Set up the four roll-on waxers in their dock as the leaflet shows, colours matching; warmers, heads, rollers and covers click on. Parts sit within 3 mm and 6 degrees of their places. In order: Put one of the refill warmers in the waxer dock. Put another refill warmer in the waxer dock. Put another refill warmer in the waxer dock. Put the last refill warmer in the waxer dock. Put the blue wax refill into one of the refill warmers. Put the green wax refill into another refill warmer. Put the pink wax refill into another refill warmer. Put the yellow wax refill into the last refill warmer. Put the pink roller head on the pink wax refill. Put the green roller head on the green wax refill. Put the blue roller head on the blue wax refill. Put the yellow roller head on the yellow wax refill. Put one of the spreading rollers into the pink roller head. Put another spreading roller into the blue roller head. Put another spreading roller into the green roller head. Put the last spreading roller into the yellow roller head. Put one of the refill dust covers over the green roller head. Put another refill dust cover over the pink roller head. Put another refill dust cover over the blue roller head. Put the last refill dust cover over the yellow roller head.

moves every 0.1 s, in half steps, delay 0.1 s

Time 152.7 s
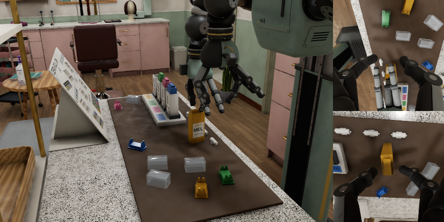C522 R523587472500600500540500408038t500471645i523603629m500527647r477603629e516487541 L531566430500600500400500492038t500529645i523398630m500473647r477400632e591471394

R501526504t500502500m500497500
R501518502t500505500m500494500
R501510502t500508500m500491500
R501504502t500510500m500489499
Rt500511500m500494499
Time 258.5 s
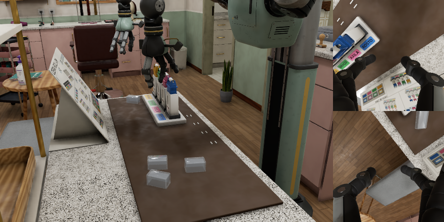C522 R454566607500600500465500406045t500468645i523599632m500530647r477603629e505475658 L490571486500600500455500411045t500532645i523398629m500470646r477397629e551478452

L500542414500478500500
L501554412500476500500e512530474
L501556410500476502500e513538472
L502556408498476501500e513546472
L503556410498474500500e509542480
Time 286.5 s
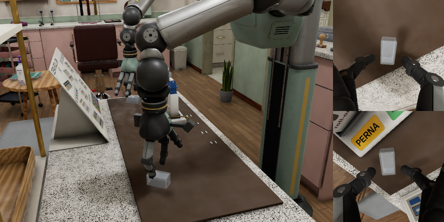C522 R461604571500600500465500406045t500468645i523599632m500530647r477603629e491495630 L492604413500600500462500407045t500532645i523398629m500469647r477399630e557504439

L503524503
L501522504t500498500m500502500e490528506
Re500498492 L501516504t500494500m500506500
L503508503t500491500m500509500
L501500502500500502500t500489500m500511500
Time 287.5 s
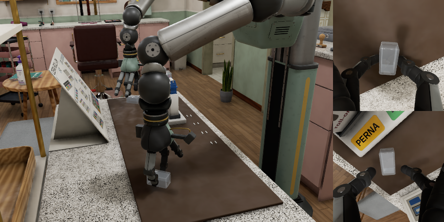C522 R461604571500600500465500406045t500468645i523599632m500530647r477603629e491495629 L492611413500600500462500407026t500522645i523399630m500479647r477401632e557509439

L503494505t500471486i500506505m500542475r500507505
L505478520500504500500i500506505r500507505
L507462541500510500500i500507504
L508450568500516500500i500505504r500506504
L511446589500522500500i500504503
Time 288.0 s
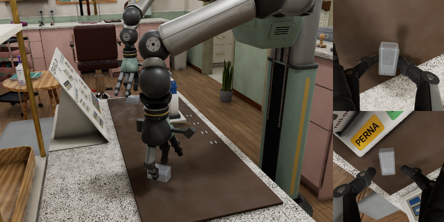C522 R461604571500600500465500406045t500468645i523599632m500530647r477603629e491495629 L493607417500600500459500409024t500521644i523409638m500479646r477410639e559506438

L513446598500526498500i500506503
L513448600502526499500i500503501
L513450600502526499500
L512448602500526500500i500503502
L512448602500526500500i500506503e488466514
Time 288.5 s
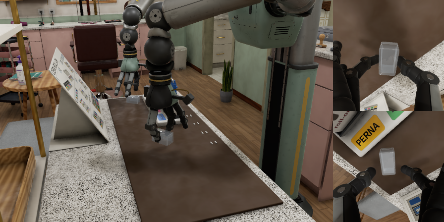C522 R461604571500600500465500406045t500468645i523599632m500530647r477603629e491495629 L496592446500600500437500422024t500521644i523415641m500479646r477414642e565496436

L513450600502524499500e483456520
L513450600502524499500i500502501m500543475e477456525
L513450600500526498500i500502501e474460529
L513450598500526498500e473452537
L513450600500526498500e472450540
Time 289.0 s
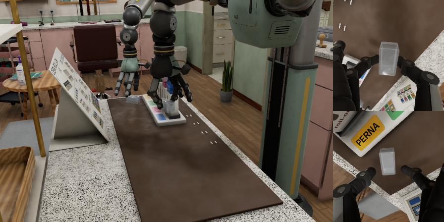C522 R461604571500600500465500406045t500468645i523599632m500530647r477603629e491495629 L498580470500600500422500438024t500521644i523420644m500479646r477414642e561486440

L513450598502526499500e471456542
L513454598502524499500e474450547
L512462594500524500500e471456551
L512474587500524500500e468474548
L512490585502522499500e464488545
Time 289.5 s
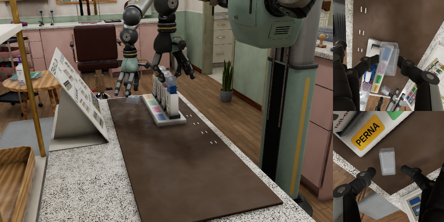C522 R461604571500600500465500406045t500468645i523599632m500530647r477603629e491495629 L501567499500600500408500460024t500521644i523421645m500479646r477414642e553472454

L512502585502522499500
L510506568500518500500
L507504549500512500500
L505500524502506500500
hold
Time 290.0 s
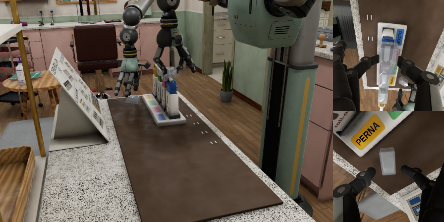C522 R461604571500600500465500406045t500468645i523599632m500530647r477603629e491495629 L502567517501600500403501475024t500521644i523421645m500479646r477414642e546471463

hold
L502500500
hold
L502506500
L503512497498500500500
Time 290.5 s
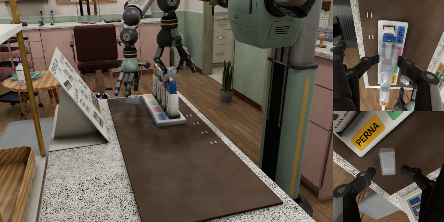C522 R461604571500600500465500406045t500468645i523599632m500530647r477603629e491495629 L502568517501600501403501475024t500521644i523421645m500479646r477414642e546471462

L503514497
L502512499
L502512500
L504514501
L504518501
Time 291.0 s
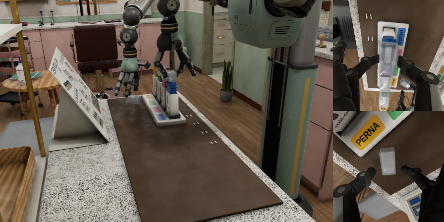C522 R461604571500600500465500406045t500468645i523599632m500530647r477603629e491495629 L502571516501600500403501475024t500521644i523421645m500479646r477414642e545473463

L502522500
L502522500
L502520500
L502520500
L504524501
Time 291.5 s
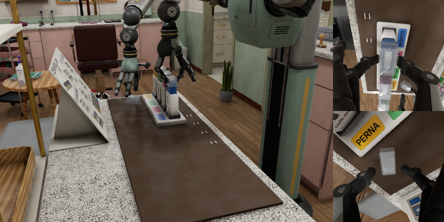C522 R461603571500600500465500406045t500468645i523599632m500530647r477603629e491495629 L502576516501600500403501475024t500521644i523421645m500479646r477414642e543476463

L502522500
L502520500
L502510500
L504500501
L504492501e503492503
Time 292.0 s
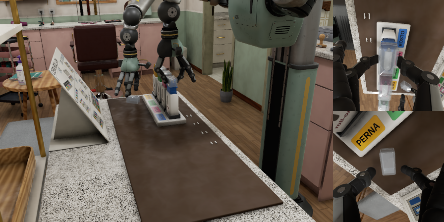C522 R461604571500600500465500406045t500468645i523599632m500530647r477603629e491495629 L502576516501600500403501475024t500520643i523421645m500479646r477414642e543476463

L502488500e503488503
L504488501
hold
hold
hold
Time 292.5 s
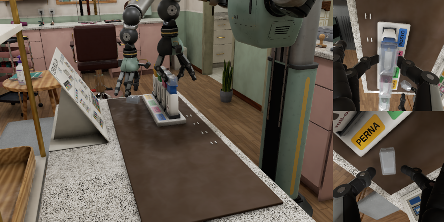C522 R461603571500600500465500406045t500468645i523599632m500530647r477603629e491495629 L503575516501600500403501475024t500521644i523421645m500479646r477414642e544474463

L500498500
hold
R502502500 L502500500
R502508499 L502506500
R502516499 L502508500t500485495m500524491
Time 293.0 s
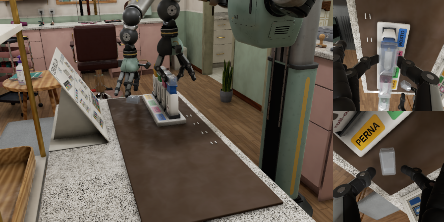C522 R461604571500600500465500406045t500468645i523599632m500530647r477603629e491495629 L502576516501600500403501475024t500521644i523421645m500479646r477414642e543475463

R502524500 L502504500t500501500m500501500
R504528501 Lm500500501
R504526501 Lm500500499
R502520500t500503501i500504497m500496500 Lt500500499m500500499
R500514500t500506500m500493500 L502498500t500501500
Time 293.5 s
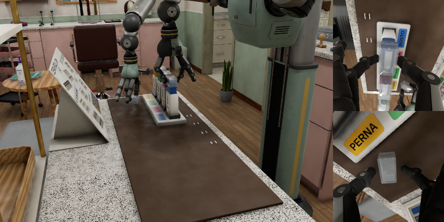C522 R461611571500600500465500406044t500468645i523599632m500530647r477603629e490500628 L502576516501600500403501475029t500523644i523421645m500476646r477414642e543475463

R502506500t500510500m500490500 Lt500505500i500498499m500496500r500499499
Rt500511500m500489500 Lt500509500i500488493m500492500r500491494
Rt500511500m500494500 Lt500508501i500486492r500490493
R502498500t500501500m500498499 Li500485490m500496501r500490493
Rt500510496i500497502m500481492r500497503 Li500487491r500495496
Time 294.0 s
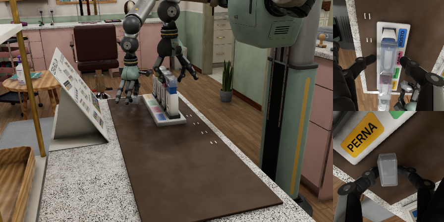C522 R461612571500600500465500406027t500477646i523603629m500522648r477603629e490500628 L502576516501600500403501475043t500530644i523410639m500470646r477406636e543475463

Rt500520491i500494505m500465482r500494505 Li500490492r500496496
Rt500528486i500494505m500457475r500494505 Li500493495m500501500r500496497
Rt500528486i500494505r500494505 Lr500496497
Rt500529486i500494505m500457475r500494505 Lr500496497
Ri500493505r500494505 L504500499i500499499r500496496
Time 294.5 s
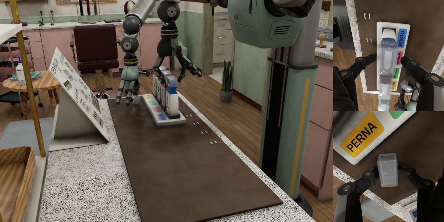C522 R461612571500600500465500406024t500478644i523595636m500520646r477596635e490500628 L502576516501600500403501475045t500532645i523398630m500469647r477401633e543475463

R502498499i500493504r500493505 Lr500496496
Ri500494504
Ri500493504 Lr500498498
Ri500493504r500498501
R502494500i500495502r500498501 L502494499
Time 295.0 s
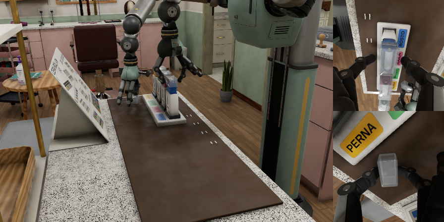C522 R461612571500600500465500406024t500478644i523584642m500520646r477588640e490500628 L502576516501600500403501475045t500532645i523397629m500469647r477403634e543475463

R504472501500496500500i500496502r500498501 L502478499r500495495
R504446501500494500500i500497501r500497502 L503460497
R506424501500490500500i500496502r500497502 L512456478
R510416502500486500500e512446511 L519464455
R512426501500482500500r500499500 L524474434
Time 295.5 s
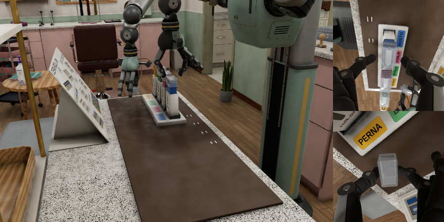C522 R462598571500600500472500404024t500478644i523578645m500520646r477584643e492491631 L504568511501600500403501475045t500532645i523397629m500469647r477402633e549471458

R512442501502478500500 L528482427500500502500
R514450501502472500500 L523488440e545498459
R516450504500468500500r500497501 L516494459e531498475
R515450506500466500500 L509496482500500500500e513500489
R517450506500466500500r500496502
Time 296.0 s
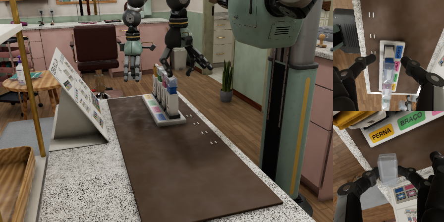C522 R465585572499600500495500400024t500478644i523578645m500520646r477582643e494483633 L509565498500600500403500475045t500532645i523397629m500469647r477402633e559471449

R517450504500466498500r500496502
R517452504500464498500 L502500500
R517454504500464500500
R518458502500466500500e516468504
R518466502500464500500e514472501
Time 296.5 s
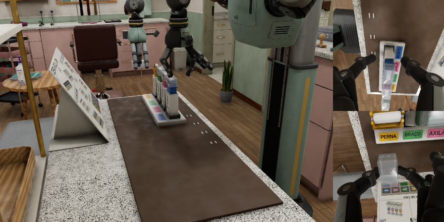C522 R470572573500600500528500404024t500478644i523578645m500520646r477578645e498474636 L509565497500600500403500475045t500532645i523397629m500469647r477402633e560471449

R519474505500462500500e512478503
R519484505500464500500
R517490504500464500500
R519496505500462500500
R519496505500462500500
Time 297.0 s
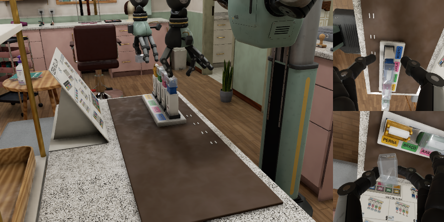C522 R474567573500600500559500420024t500478644i523578645m500520646r477578645e502468638 L509565497500600500403500475045t500532645i523397629m500469647r477402633e560471449

R520498503500462500500
R518498502500462500500
R519498505500462500500e507490498
R519498505500462500500e507488498
R519498505500462500500e504492499
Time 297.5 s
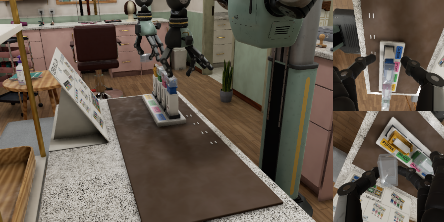C522 R479567575500600500586500449024t500478644i523578645m500520646r477578645e504465640 L509565497500600500403500475045t500532645i523397629m500469647r477402633e560471449

R519498505500462500500e504494499
R519500505500462500500e504494499
R520500503500462500500
R520498503500462500500
R519498505500462500500
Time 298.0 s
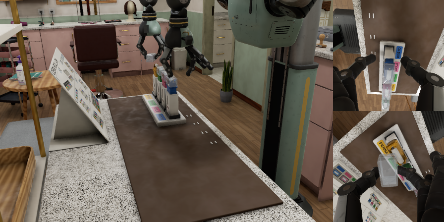C522 R484567575501600500598499480024t500478644i523578645m500520646r477578645e505463640 L509565497500600500403500475045t500532645i523397629m500469647r477402633e560470449

R519498505500462500500
R519500505500462500500
R517504504500464500500
R516508504500470500500
R512508503500478500500
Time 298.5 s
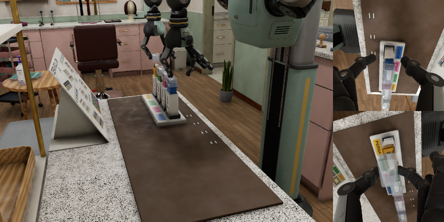C522 R489568576501600500599499517024t500478644i523578645m500520646r477578645e506461641 L509565497500600500403500475045t500532645i523397629m500469647r477402633e560471449

R508508502500484500500
R506506501
R504502501
R502498500500500500500
hold
R502500500
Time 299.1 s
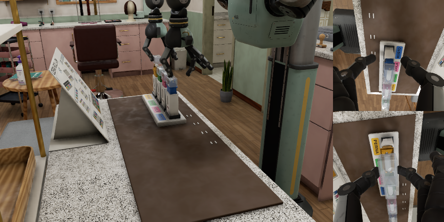C522 R489569577501600500597499524024t500478644i523578645m500520646r477578645e506462641 L509565497500600500403500475045t500532645i523397629m500469647r477402633e560471449

R500504502500500498500
R500508502503500497500
R500510500
R502512500
R502512500
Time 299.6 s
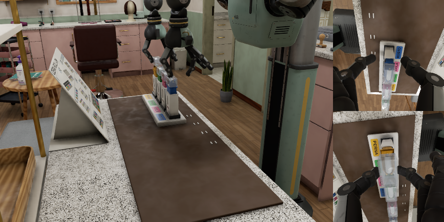C522 R489572576503600502597497524024t500478644i523578645m500520646r477578645e505463640 L509565497500600500403500475045t500532645i523397629m500469647r477402633e560471449

R503514503
R501518502e487522501
R502522500e483530502
R502522500e483530502
R502522500e485526501
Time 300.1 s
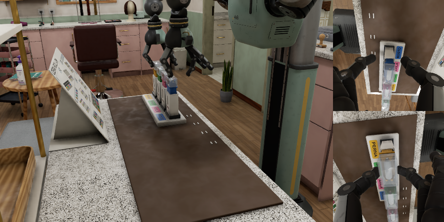C522 R489577577503600502597497524024t500478644i523578645m500520646r477578645e502469640 L509565497500600500403500475045t500532645i523397629m500469647r477402633e560471449

R501520502
R501524502
hold
hold
R503510503
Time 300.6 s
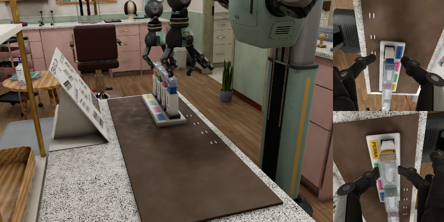C522 R489578576502600501597498524024t500479643i523578645m500521646r477578645e501470640 L510565497500600500403500475045t500532645i523397629m500469647r477402633e560471449

R503500503
R504492501
R504488501
R504488501
hold
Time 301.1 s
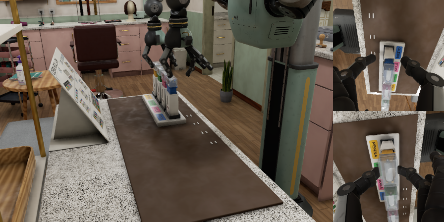C522 R489577577503600502597497524024t500479644i523578645m500521646r477578645e501470640 L509565497500600500403500475045t500532645i523397629m500469647r477402633e560471449

hold
hold
R500504500
R502510500t500521491m500465483
Rt500507498m500487496
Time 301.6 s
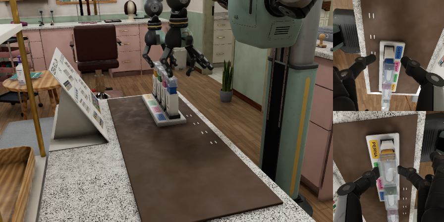C522 R489577577503600502597497524024t500479644i523578645m500521646r477578645e501469640 L509565497500600500403500475045t500532645i523397629m500469647r477402633e560471449

Rt500499500m500500501
Rm500501500
hold
Rt500500499m500500499
Rt500497500m500502500
R502500500t500492500i500508496m500507499r500508496
Rt500489501i500514492m500509500r500514492
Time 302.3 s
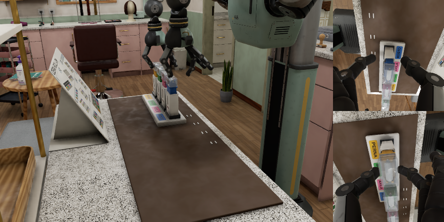C522 R489578577503600502597497524031t500475644i523578645m500524647r477578645e501470640 L509565497500600500403500475045t500532645i523397629m500469647r477402633e560471449

Rt500493501i500519488m500506500r500514492
Rt500497501i500515490m500502500r500513491
Ri500511492r500512491
Ri500507495r500509493
Rr500506495
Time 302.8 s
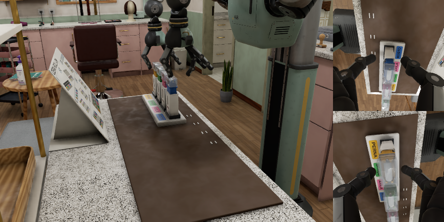C522 R489578577503600502597497524045t500468645i523599632m500530646r477598633e501470640 L509565497500600500403500475045t500532645i523397629m500469647r477402633e560471449

Ri500502498
hold
R501492502i500502498r500501499
R503474505i500504497
R508456510t500498500m500502500
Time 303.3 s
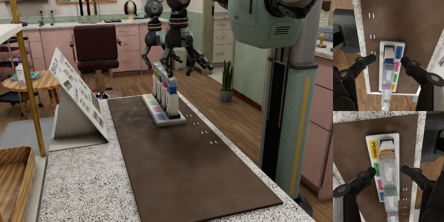C522 R489576577503600502597497524045t500468645i523600632m500530646r477602629e502469641 L509565497500600500403500475045t500532645i523397629m500469647r477402633e560471449

R516446529i500502498
R525444549m500502500
R533452568e540478572
R538462579t500499500e545486579
R538470579e545496579
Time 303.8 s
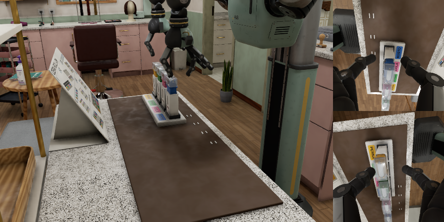C522 R494564586502600501597498524048t500466645i523603629m500532646r477602629e509464653 L509565497500600500403500475045t500532645i523397629m500469647r477402633e560471449

R535474568e541502568
R525480549e531502549
R517486533
R510492517
hold
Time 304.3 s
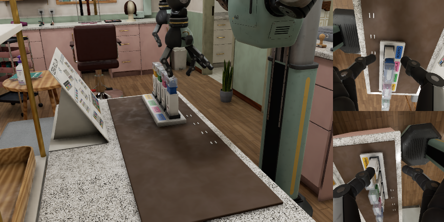C522 R501558603502600501597498524049t500466645i523603629m500532646r477602629e519464670 L509565498500600500403500475045t500532645i523397629m500469647r477402633e560471449

hold
hold
hold
hold
hold
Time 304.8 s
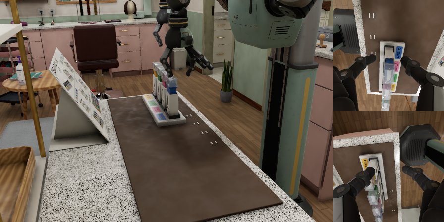C522 R501558603503600501597497524049t500466645i523603629m500532646r477602629e520464671 L509565498500600500403500475045t500532645i523397629m500469647r477402633e560471449

hold
hold
hold
hold
hold
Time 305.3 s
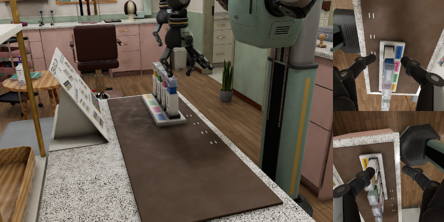C522 R501558603503600501597497524049t500466645i523603629m500532646r477602629e520464671 L509565498500600500403500475045t500532645i523397629m500469647r477402633e560471449

done
